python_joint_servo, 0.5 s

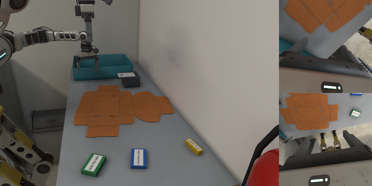R joints 141 2 -121 59 -34 98 -134, 451 -22 414, 0 0 -100, 0 -100 0, 110. L joints 83 70 -81 98 91 -92 -35, 433 364 137, -1 -6 -100, -89 -45 4, 110. Torso joints 387. Base. Camera 439 -877 562, 24 87 -43, 97 -25 3
right.servo_j([2.460, 0.041, -2.117, 1.034, -0.596, 1.711, -2.340])
right.gripper.move(0.110)
left.servo_j([1.457, 1.213, -1.416, 1.708, 1.596, -1.607, -0.611])
left.gripper.move(0.110)
torso.move(0.387)
base.move(0.000, 0.000, 0.000)

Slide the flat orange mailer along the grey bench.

right.servo_j([2.460, 0.041, -2.117, 1.032, -0.596, 1.712, -2.340])
left.servo_j([1.549, 1.161, -1.519, 1.702, 1.569, -1.607, -0.669])
